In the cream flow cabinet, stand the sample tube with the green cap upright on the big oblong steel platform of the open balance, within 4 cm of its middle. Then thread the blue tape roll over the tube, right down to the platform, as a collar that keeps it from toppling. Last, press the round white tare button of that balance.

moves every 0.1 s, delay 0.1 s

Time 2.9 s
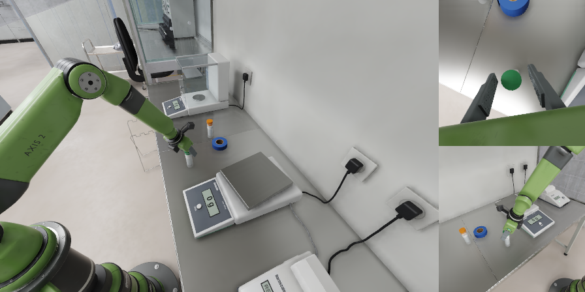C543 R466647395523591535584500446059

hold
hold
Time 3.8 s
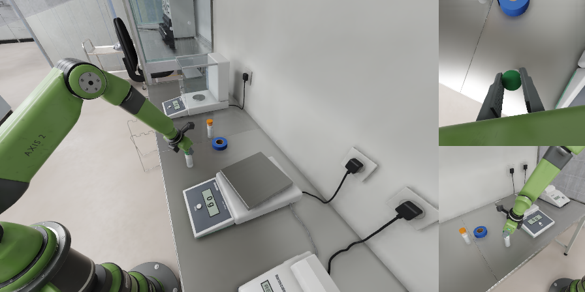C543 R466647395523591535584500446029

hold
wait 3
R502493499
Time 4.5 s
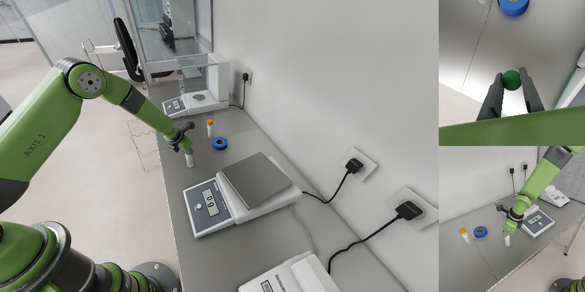C543 R466644395523591536584500446029

R518464491500505500500
R529459486500507500500
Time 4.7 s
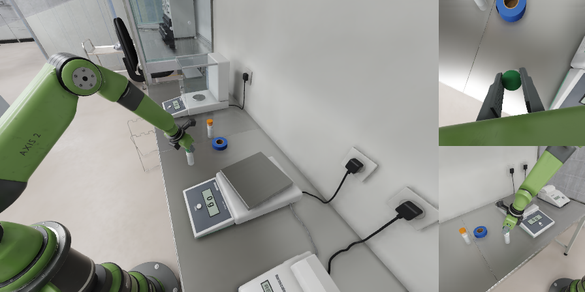C543 R471636393524591535582500443029

R538461482500508500500
R545467479500510500500
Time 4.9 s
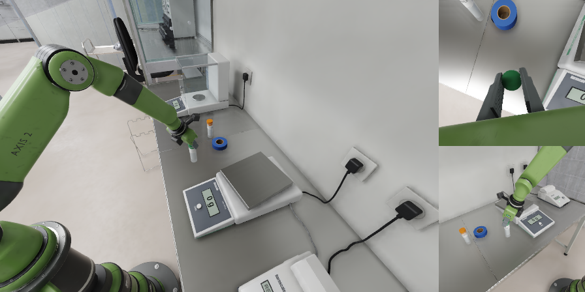C543 R478629390526591534579500438029

R550472477500511499500
R551478476500511499500
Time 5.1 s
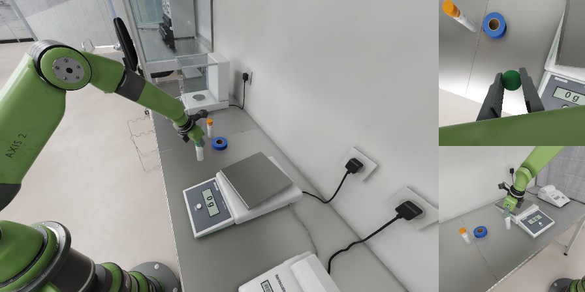C543 R487625385528591532574500433029

R553480475500511499500
R554483474500511500500
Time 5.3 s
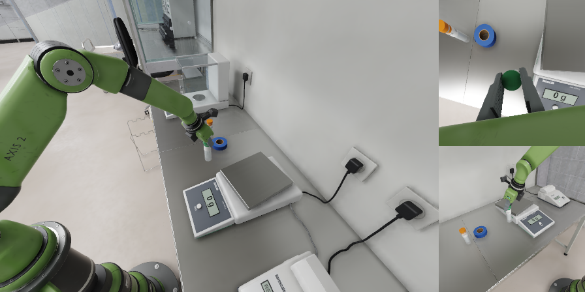C543 R495622382530591530571500429029

R554486474499511500500
R555490474500510500500
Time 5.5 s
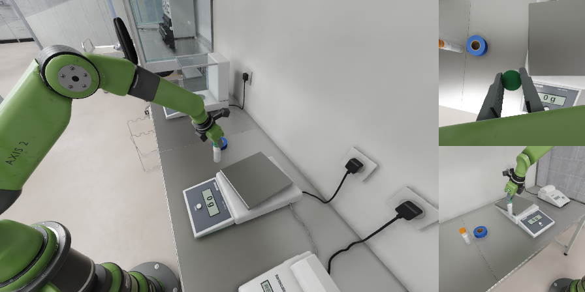C543 R505619377532591528565500424029

R555492474500510499500
R555495473500510499500
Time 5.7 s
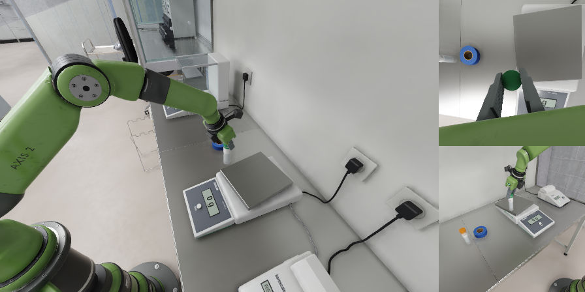C543 R518618371534591525559500419029

R554497474500510499500
R551504475500509500500
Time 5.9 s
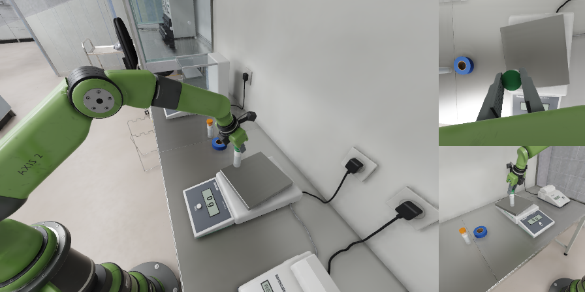C543 R526617368535591523555500417029

R545511478500507500500
R532515484500505499500
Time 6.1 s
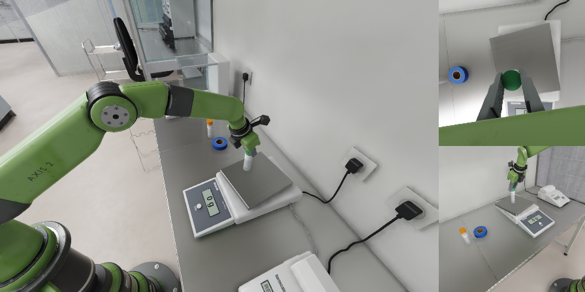C543 R536620363536591521550500414029

R518514491500503499500
R508509496
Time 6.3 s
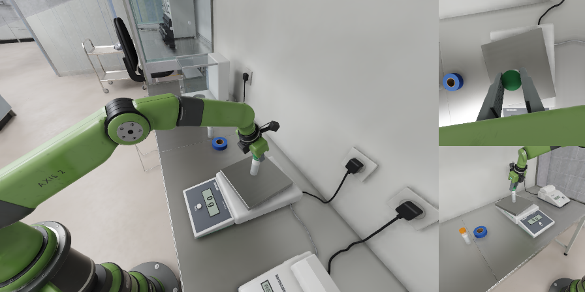C543 R539623361537591521549500413029

hold
hold
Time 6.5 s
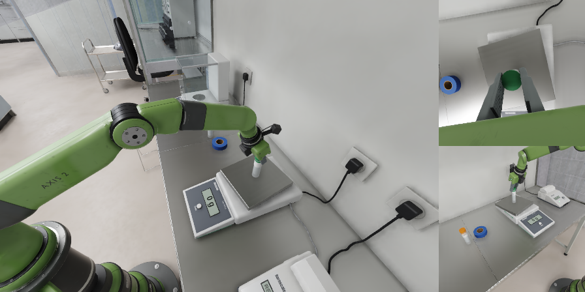C543 R539623361537591520549500413029

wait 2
R499501500
R499503500
R500505500
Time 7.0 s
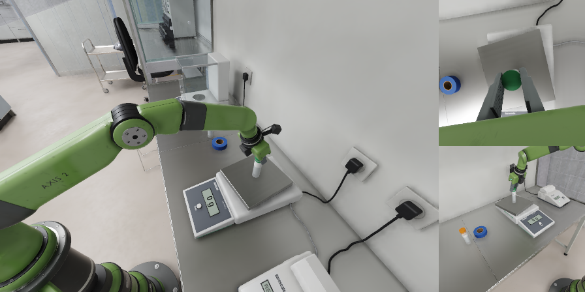C543 R539623361537591520549500413029

R500505500
R500505500
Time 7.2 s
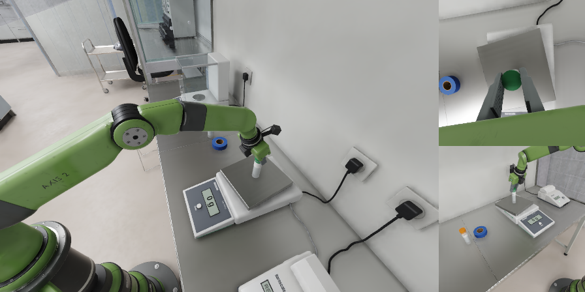C543 R539624361537591520549500413029

R500499500
hold
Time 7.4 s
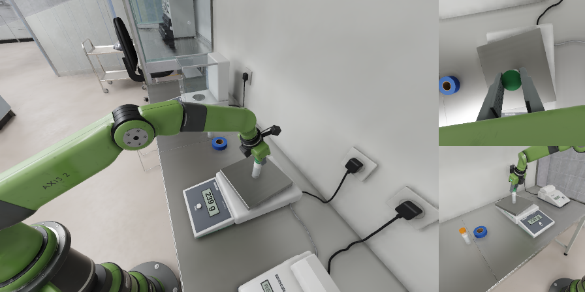C543 R539624361537591520549500413029

hold
R499500500
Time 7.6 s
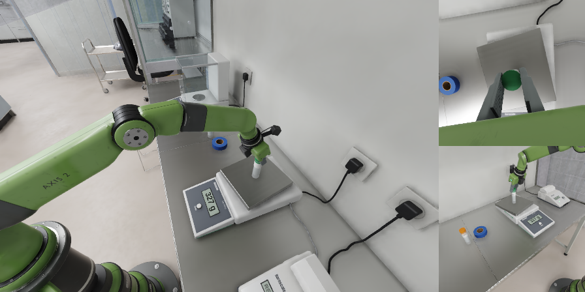C543 R539624361537591520549500413029

hold
hold
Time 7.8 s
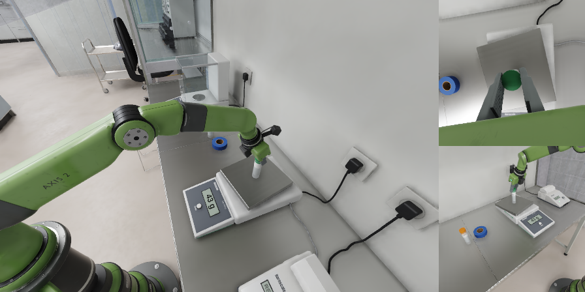C543 R539624361537591520549500413029

R499499500500500500522
hold
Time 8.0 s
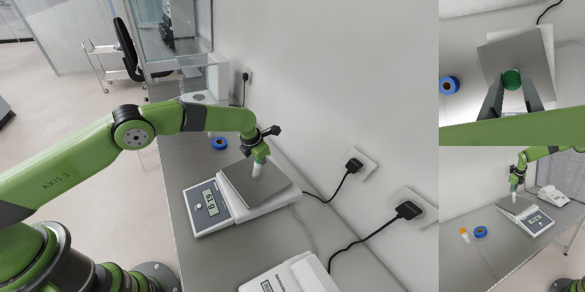C543 R539624361537591520549500413029

hold
R500500500
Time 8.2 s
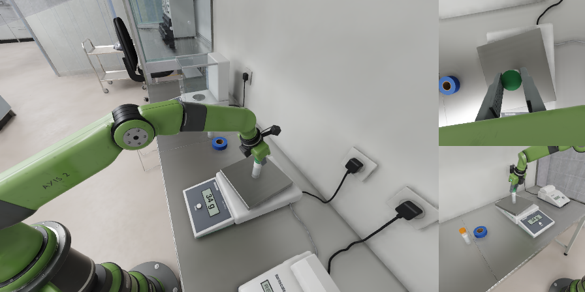C543 R539624361537591520549500413043

hold
hold
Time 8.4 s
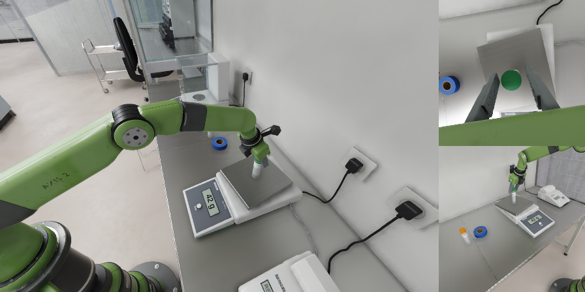C543 R539624361537591520549500413051

hold
R497493498500500500540
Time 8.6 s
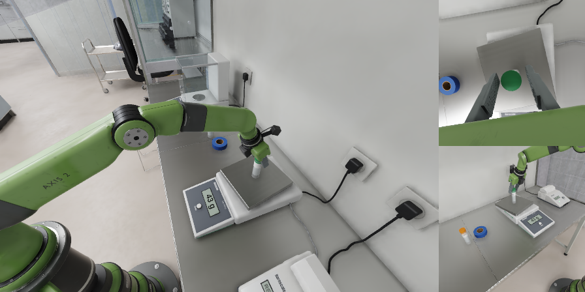C543 R539624361537591520549500413051

R492485497500500500540
R481474497501499499540
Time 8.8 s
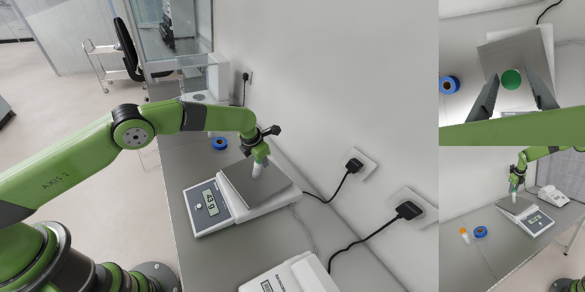C543 R538621361537591520549500413056

R468469500502497497540
R454475508503495495540
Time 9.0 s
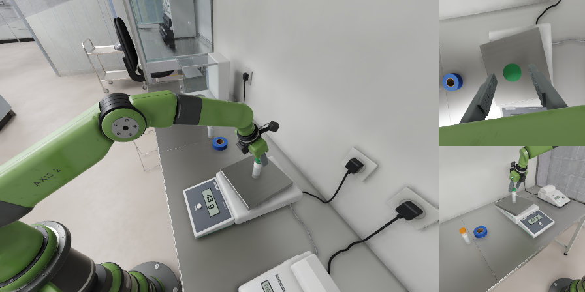C543 R532615361539589523551500414083

R446487516504492494528
R444501526504491493500
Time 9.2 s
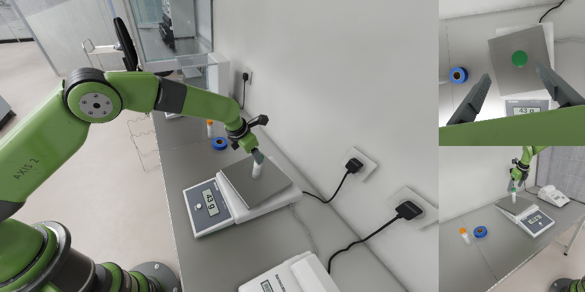C543 R524614363541588526554500416093

R449510533505490492500
R459520542506489493500
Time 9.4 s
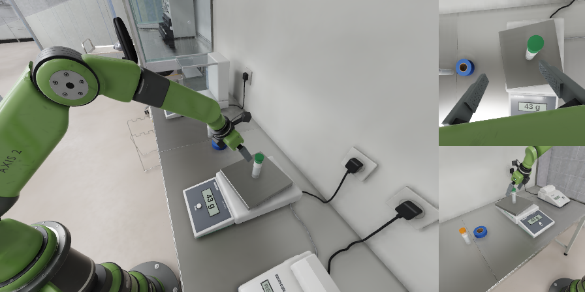C543 R512616371544584533560499420104

R470528548506489493500
R479533551506490494500
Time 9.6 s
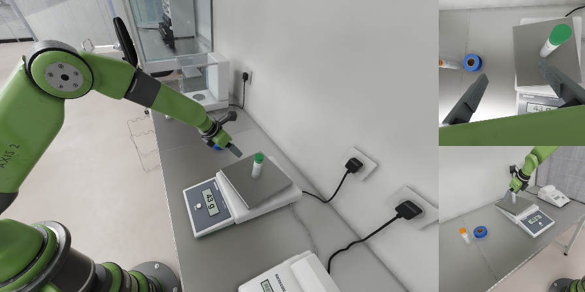C543 R508620378545581538565500424104

R483535552506491494500
R485535552506491494500
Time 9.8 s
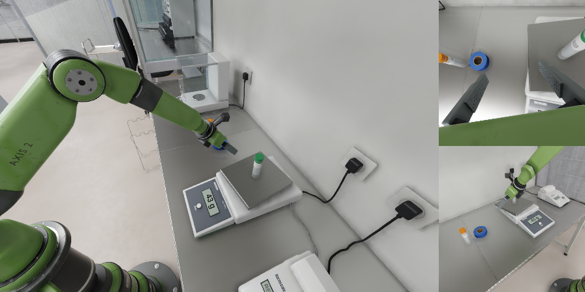C543 R505628390545577544570500429104

R485534552506492494500
R485534553506492494500
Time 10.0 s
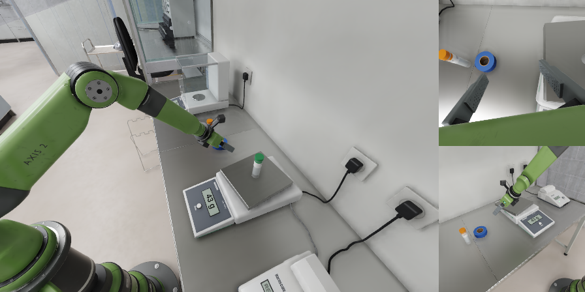C543 R503633397546575548573500432104

R485534553507493494500
R485534552507493495500
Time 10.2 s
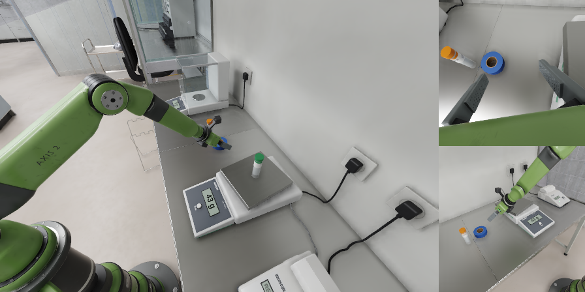C543 R500639406546571553576500435104

R486532549507493495500
R489525538505494496500
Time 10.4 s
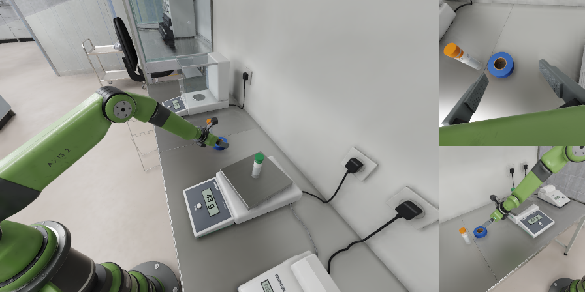C543 R497647418545566559579500439104

R491517526503496497500
R495508514
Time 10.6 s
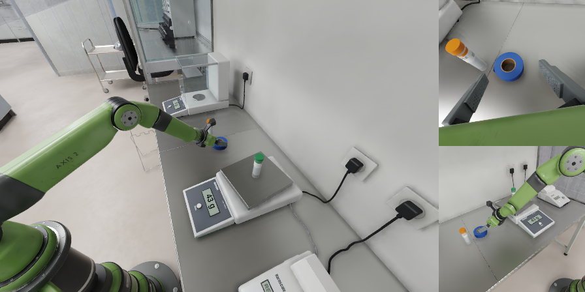C543 R496649421545565561580500441104

hold
R499500501501500500500
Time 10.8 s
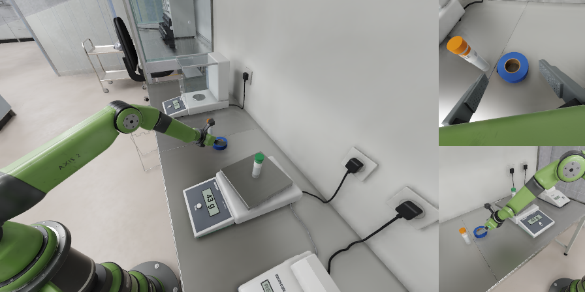C543 R496650423545565561581500441104

R499500500
hold
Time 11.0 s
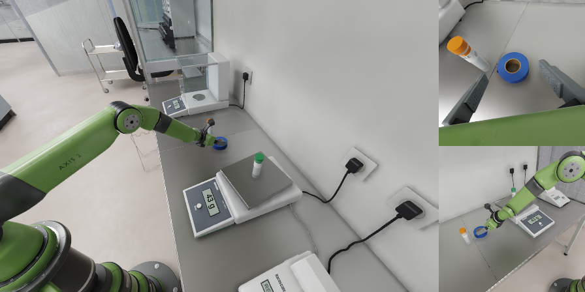C543 R496650423545564562581500441104

hold
R501503503
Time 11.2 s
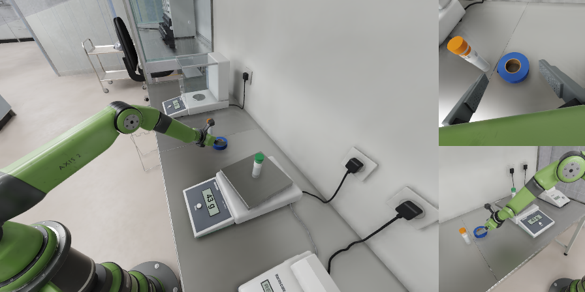C543 R496650423545564562581500441104

R504507506501500499500
R508515512502500498500
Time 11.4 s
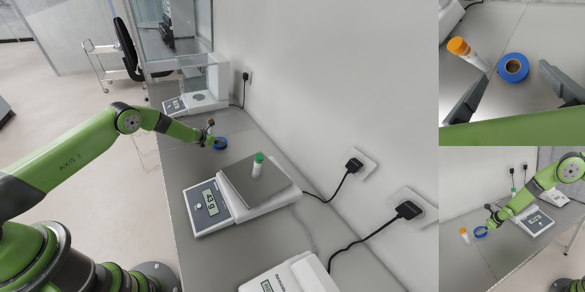C543 R497652424546564562581500441104

R511521516502499498500
R512525518502499499500
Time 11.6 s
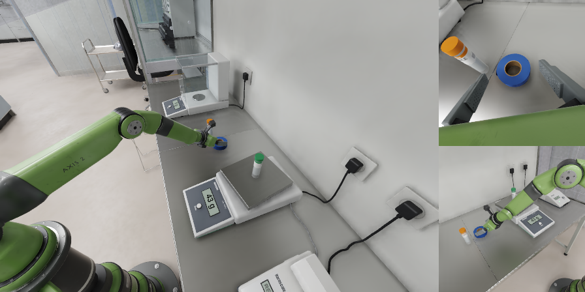C543 R498655427546563563581500441104

R511523516
R507519511
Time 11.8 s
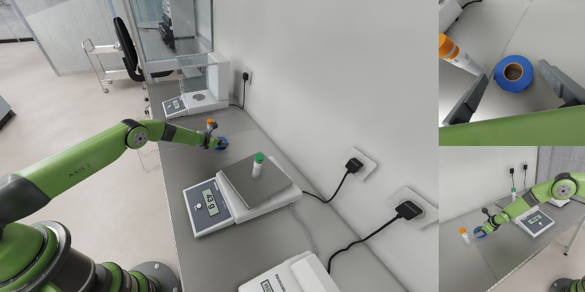C543 R501661431546562564581500441104

R504513506
R501507502
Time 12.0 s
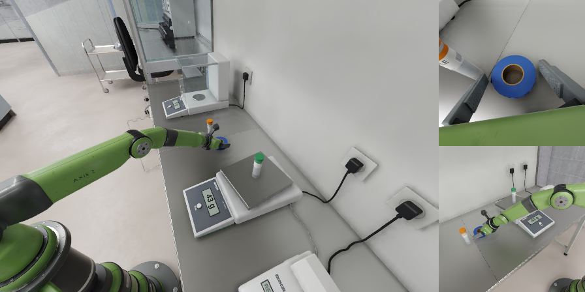C543 R502663432546562564581500441104

R501503500
hold
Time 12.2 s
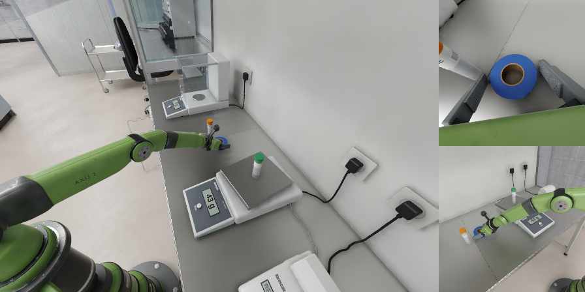C543 R502664432546562564581500441104

hold
hold
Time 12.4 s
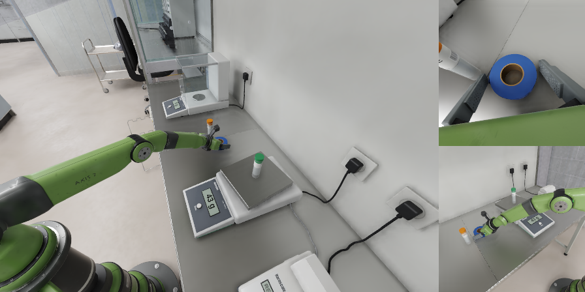C543 R502664432546562564581500441104

R499500500500500500470
hold
hold
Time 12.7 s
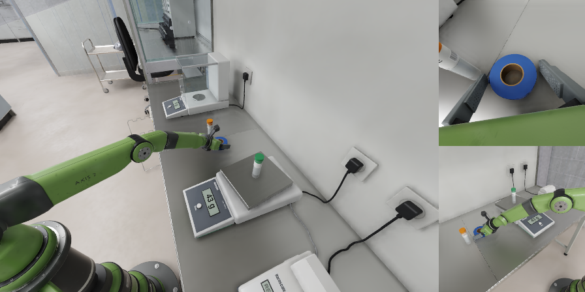C543 R502664432546562564581500441098

hold
hold
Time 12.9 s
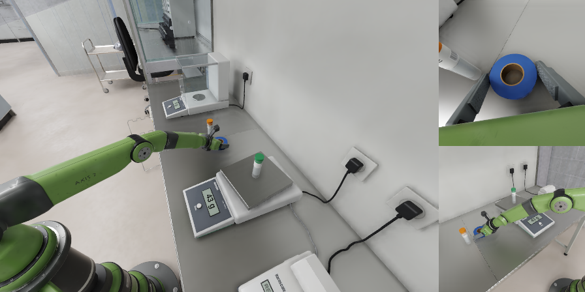C543 R502664432546562564581500441082

hold
hold
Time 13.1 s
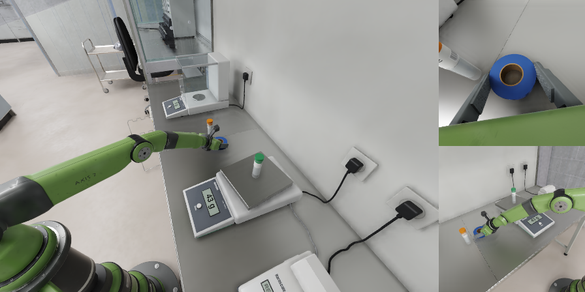C543 R502664432546562564581500441082

hold
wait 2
R500492497
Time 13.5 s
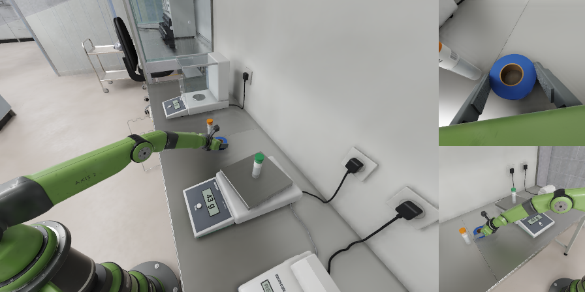C543 R502664432546562564581500441082

R501484494
R505468487500502499500
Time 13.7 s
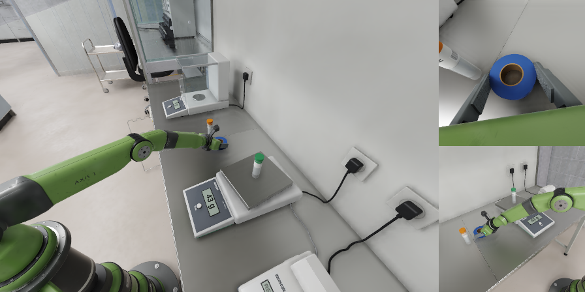C543 R502661431546562564581500441082

R508459479500503500500
R514452470500505500500
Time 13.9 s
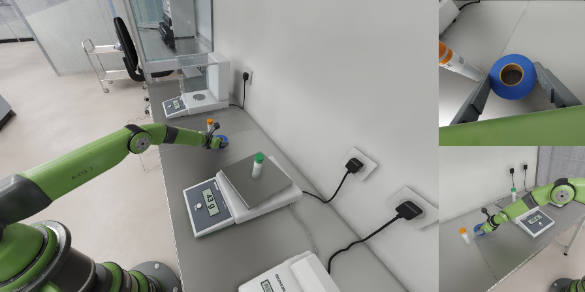C543 R504652426548562563579500439082

R518452464500506500500
R522453461500507500500
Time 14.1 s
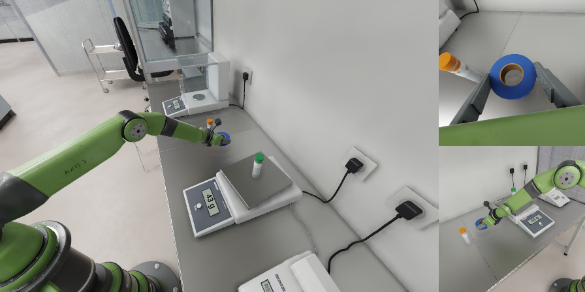C543 R507643419550562561577500436082

R523454459500507500500
R524455458500507500500
